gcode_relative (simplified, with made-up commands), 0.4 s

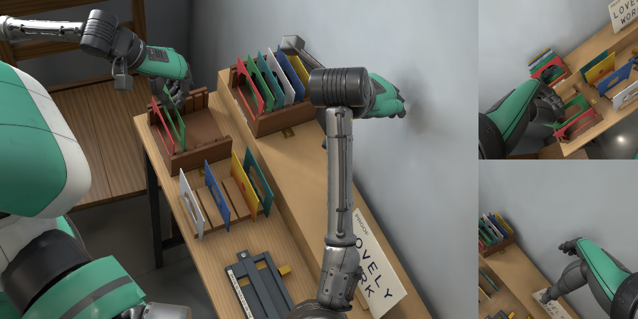R 552 -215 357, 0 0 -100, 100 0 0, 96, tips 15 -12 123, 21 106 124, 4 106 125, -13 107 122, -28 104 102. L 445 106 152, 0 -15 -99, -90 43 -7, 0, tips 15 -39 125, 21 -54 126, 4 -53 125, -13 -50 122, -28 -50 110. Camera -35 -508 1254, 38 34 -86, 74 -66 7

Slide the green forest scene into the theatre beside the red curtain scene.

T2 G91 G1 X-0.6 Y-0.6 Z-31.6 A0.9 B2.4 C-0.3 S0.0
T2 M100 (thumb) 0.2 -1.0 -0.5
